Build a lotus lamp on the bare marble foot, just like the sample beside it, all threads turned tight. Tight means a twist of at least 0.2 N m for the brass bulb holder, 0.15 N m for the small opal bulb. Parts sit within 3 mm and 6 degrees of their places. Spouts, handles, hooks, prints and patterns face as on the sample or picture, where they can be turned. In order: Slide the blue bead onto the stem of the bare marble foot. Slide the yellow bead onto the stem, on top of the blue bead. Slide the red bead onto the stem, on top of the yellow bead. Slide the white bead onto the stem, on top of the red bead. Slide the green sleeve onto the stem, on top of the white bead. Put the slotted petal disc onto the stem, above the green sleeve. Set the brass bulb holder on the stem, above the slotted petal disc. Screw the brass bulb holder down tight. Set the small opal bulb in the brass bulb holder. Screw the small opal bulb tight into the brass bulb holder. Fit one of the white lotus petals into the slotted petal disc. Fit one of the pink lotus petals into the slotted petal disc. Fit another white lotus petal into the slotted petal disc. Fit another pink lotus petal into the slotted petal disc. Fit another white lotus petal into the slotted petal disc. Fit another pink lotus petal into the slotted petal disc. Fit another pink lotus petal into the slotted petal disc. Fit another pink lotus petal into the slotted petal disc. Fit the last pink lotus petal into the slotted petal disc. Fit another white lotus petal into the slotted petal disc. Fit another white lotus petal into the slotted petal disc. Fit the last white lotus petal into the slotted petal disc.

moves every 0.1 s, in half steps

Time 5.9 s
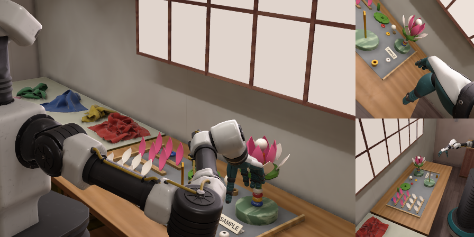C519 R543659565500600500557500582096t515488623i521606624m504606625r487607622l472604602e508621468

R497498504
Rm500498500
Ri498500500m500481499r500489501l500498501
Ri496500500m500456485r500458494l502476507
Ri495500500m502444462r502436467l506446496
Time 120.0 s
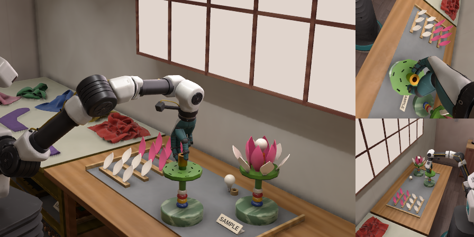C519 R505668643520591464454541579039t515520624i523574625m506574625r490540566l479539560e440603604

R489496492500380500500
R493496493502380500500
R493498493502384500500
R495498493500402500500
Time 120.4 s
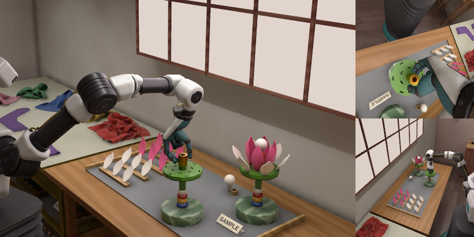C519 R505668643539591490411540523039t515520624i523574625m506574625r490540566l479539560e440603608

R495496493500424500500
R497494495500456500500
hold
hold
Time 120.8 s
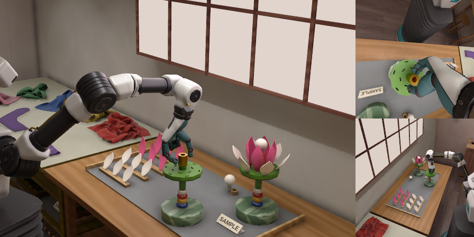C519 R505668643540591501409540499039t515520624i523574625m506574625r490540566l479539560e440602609

hold
Rt500505500i500496500m500495500
R496498499500504500500
R496500501500522500500i500496500m500495500
R497500504498546500500t500499500i500496500m500495500
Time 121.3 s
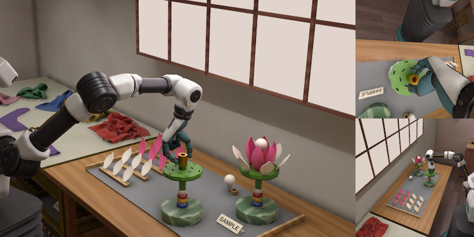C519 R505668643540592499409540503032t515523624i523571625m506570625r490540566l479539560e440602609

R499500506498578500500t500499500i500496500m500500499
R499498506500598498500i500496500
R501498504500600498500t501508498i500497499m500495498
R502498502502590500500t502524494i499490497m499488497r500500497l500500498
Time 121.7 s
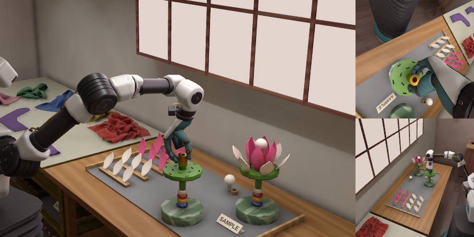C519 R505668643533591476425541553032t515522624i524568625m506569625r490540566l479539560e441603608

R502498502500570500500t502526493i498489497m499486496l501500497
R500498502500554498500t502527492i498488497m499485495r500500497
R500498502500542498500t503530490i498486496m500483494r500500497l501501497
R500498500500538498500t503534487i498484495m500481493r500500497
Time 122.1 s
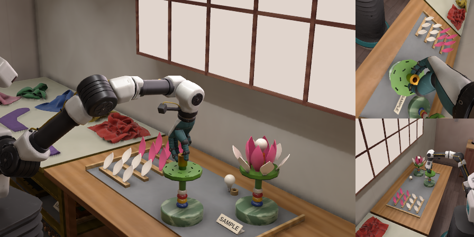C519 R505668644520592466452540578028t515525624i523567625m506568625r490540563l479539556e441603605

R500500500498538500500t504537484i498483494m500480491l500500498
R500500500498538500500t504539483i498482494m499479491r500500497l500500498
R500502500498538500500l500500498
R498502500496538497500r500501497l500501498
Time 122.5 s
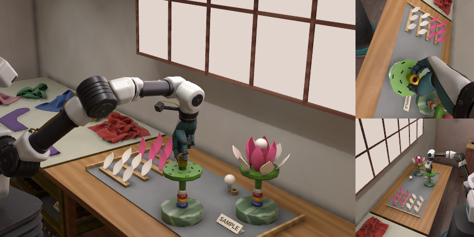C519 R505668644510592462474539588027t515525624i524566625m505568625r490540559l479540554e441604603

R498502500496536497500
R500502500496536499500
R500502498496538499500r500501498l500501498
R500504498496538499500
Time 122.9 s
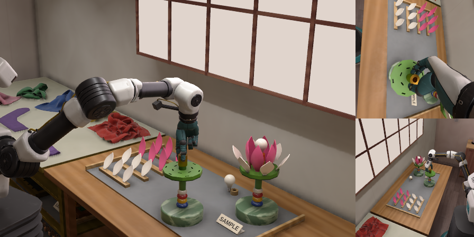C519 R505668644501592461497539592027t515525624i525566625m505568625r490541557l478541552e441604600

R500502498496538499500
R500502498496536499500r500502499
R500502498496536499500
R498502498496538501500
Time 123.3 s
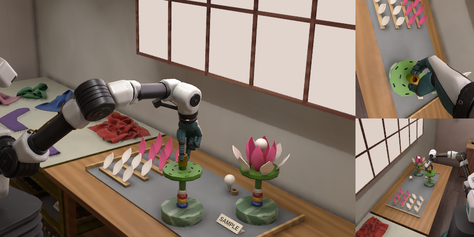C519 R505668644491592462520539590027t515525624i525566625m505568625r490543556l478541551e440604597

R498502498496538501500
R498502498496538501500
R498502498496536501500
R498502498496538501500
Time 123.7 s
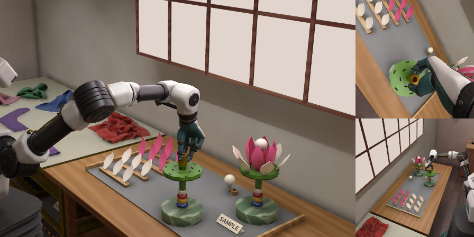C519 R505668644481592466543539582027t515525624i525566625m505568625r490543556l478541551e440605595

R498502498496538501500
R499502496496538501500
R499502496496536501500
R499502496496536501500
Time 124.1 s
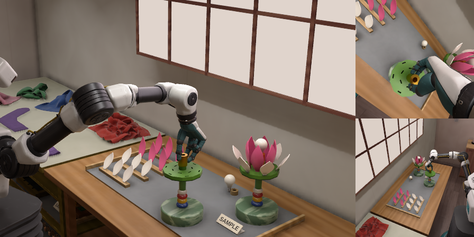C519 R505668644473592472562539568027t514525624i525566625m505568625r490543556l478541551e440605592

R499502496495538503500
R497502495495538503500
R497502495495538503500
R497502495495538503500
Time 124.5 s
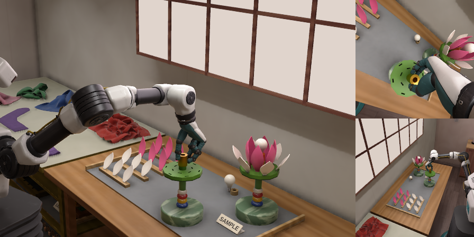C519 R505668644467592480577539550027t513525624i525565625m505568625r490543556l478541551e440606590

R497502495497538504500
R497502495497538504500
R497502493497538504500t508539483i496484494m500479490
R497502493495538503500
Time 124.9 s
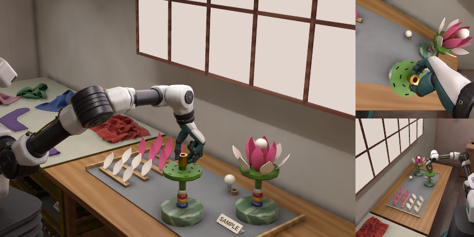C519 R506668644463592489587539530027t511525624i524565624m506568625r490543556l478541551e440607589

R497502495495530503500
R495502495495520505500
R495502495497514506500t510540483
R495502495497512506500
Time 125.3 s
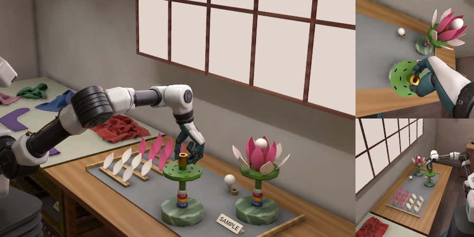C519 R506669644461592495591539515027t511525624i523565624m506568624r490543556l478541551e440607588

R495502495497512504500
R495502495497514504500
R494502497497514504500
R494502497497514506500t511540483
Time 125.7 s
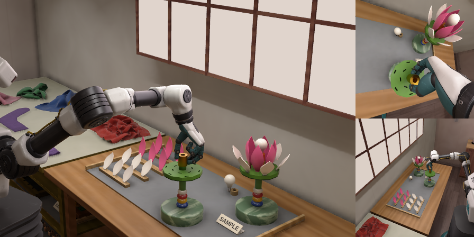C519 R506669644461592498592539507027t511525624i523565624m506568624r490543556l478541551e440607588

R495502495497512506500
R495502495497512506500
R498496500500496500500
hold
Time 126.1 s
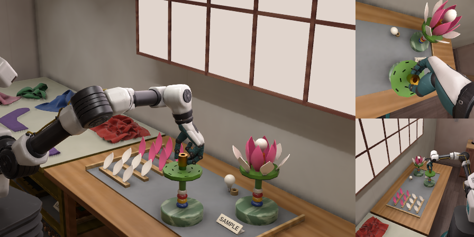C519 R506669644462592500592538503027t513524624i523565624m506568624r490543556l478541551e440607588

hold
hold
hold
R496500499497500506500
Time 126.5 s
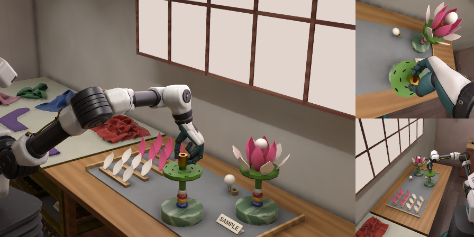C519 R506669643462593500592538505027t513524624i523565624m506568624r490543556l478541551e440607588

R496504499495502507500
R494506497495508507500t511540482i498484495
R494508497497516506500
R495508495499520506500
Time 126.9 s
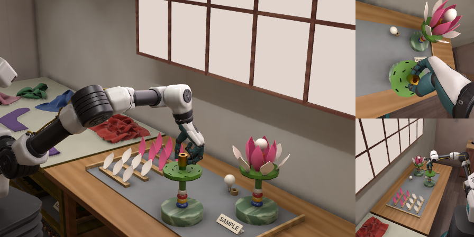C519 R506669644461592501592539499027t515524624i523564624m506567624r490543556l478541551e440606589

R495508495499524506500
R494508497497524506500
R492506497497526506500
R492506497499524506500
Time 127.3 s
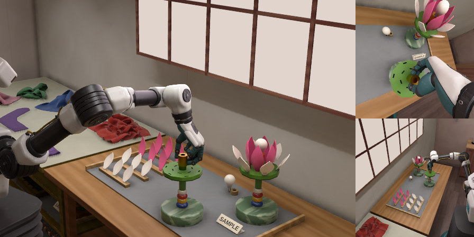C519 R506669643462592507591539484027t515524624i523564624m506568623r490543556l478541551e440606590

R493506495499526506500
R493506495499526506500
R492506497499524508500
R492506497499516508500
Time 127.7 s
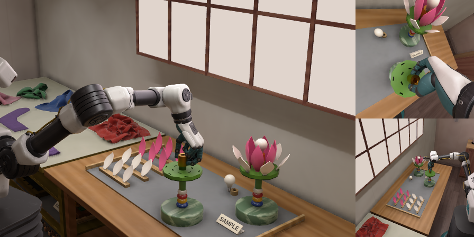C519 R506669643463592513587539471027t513524624i523564624m506568623r490543556l478541551e440606590

hold
hold
hold
R492504497499494506500t506522494i499493498m500489497
R492500499499488506500t500499500i500499500m500499500
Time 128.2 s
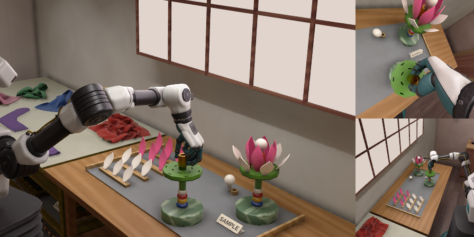C519 R506669643463592513587539470027t513524624i524564624m506568623r490543556l478541551e440606590

R492496499499486506500t500498500i500502500m500502500
R494492499499488506500t500496500i499504500m500504500
R492484497499498504500t501490500i500511501m500512501r500499502l500499501
R492474497500508502500t501481499i500523500m500520501r500496503l501498505
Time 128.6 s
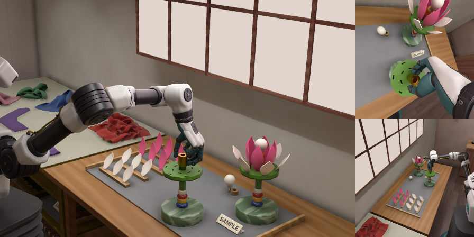C519 R506668643460591510588541476037t513519624i524570625m507573624r490543556l478541551e439605591

R494454497500504500500t501486500i500523500m500514502r500498506l500499504
R500442500500494502500t501493500i500512500m500507501r500499504l500499503
R516456503499492504500i500501500r500500503l500499504
R532482505501498506500r500501504l501499504
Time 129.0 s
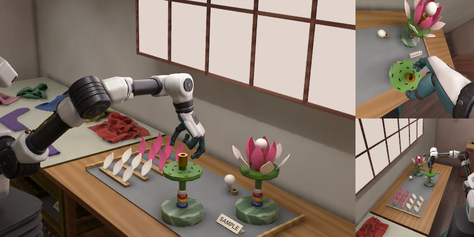C519 R506659643459591510588542476067t515506624i524589625m507586625r490540561l478539555e437601596

R536498504501504506500l501500504
R528498502501504504500t500501500r500500503l501500502
R512496500
Rr500499501
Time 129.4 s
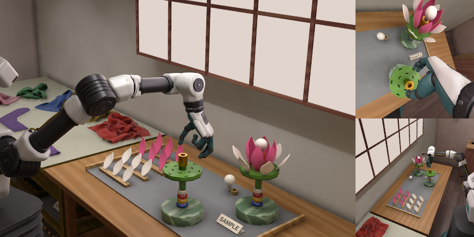C519 R513660644456589512585546475065t515506624i524587625m507586625r490541565l479539559e440602604

hold
hold
hold
hold
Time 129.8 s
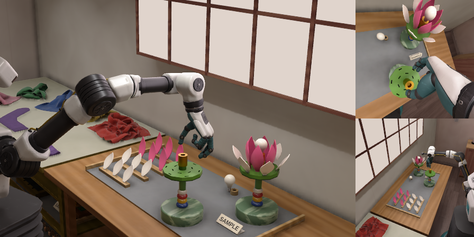C519 R513660644456589512586545475065t515507624i524587625m507586625r490540566l479539559e440602604

hold
R496498499
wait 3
B501497505
B503489518
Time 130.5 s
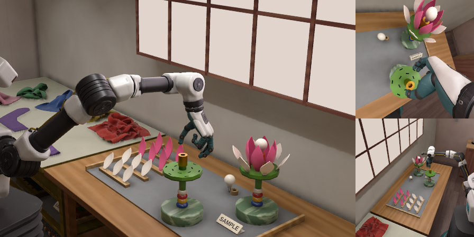C519 R513659646456589511586545476065t515507624i524587625m507586625r490540566l479539559e440603604

B506478535
B509469551
B511464559
B512462561
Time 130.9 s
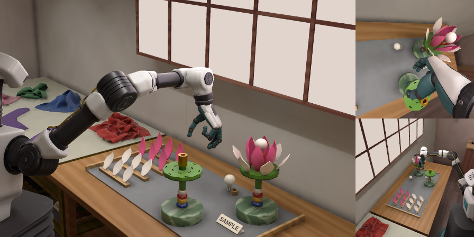C519 R522660669455589504588546489065t515507624i524587625m507586625r490540566l479539559e454603616

B511466555
B508474543
B504485525
hold
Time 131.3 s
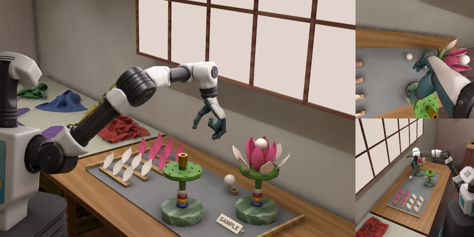C519 R526660686454589499589546499065t515507624i524587625m507586625r490540566l479539559e465602628

hold
hold
hold
hold
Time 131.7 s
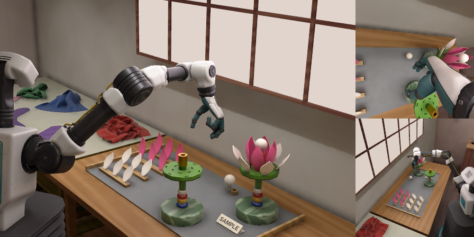C519 R524660686455589499589545499065t515507624i524587625m507586625r490540566l479539559e465602628

hold
hold
hold
hold
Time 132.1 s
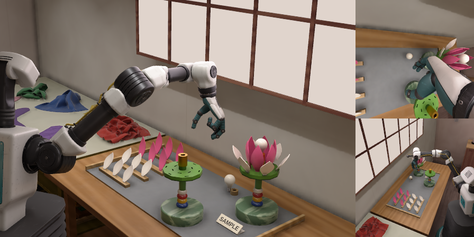C519 R525660686455589500589545499065t515507624i524587625m507586625r490540566l479539559e465602628

hold
hold
R506508499
R516522501500502500500
R532544503
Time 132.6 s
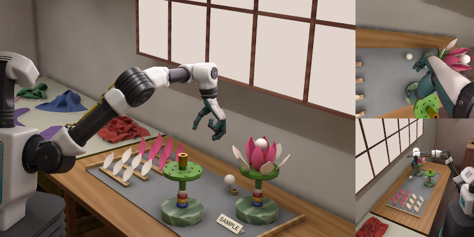C519 R526662686455589500589545498065t515507624i524587625m507586625r490540566l479539559e466604629

R545560507500504500500
R556574507
R558578507498504498500
R558582505501504494500
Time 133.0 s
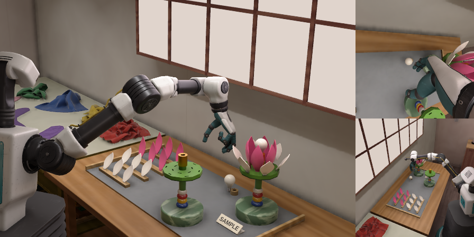C519 R537676687454589500589546496065t515507624i524587625m507586625r490540566l479539559e471613639

R556580505501506494500
R552578502501506492500
R546572503501504492500
R530558501501504494500
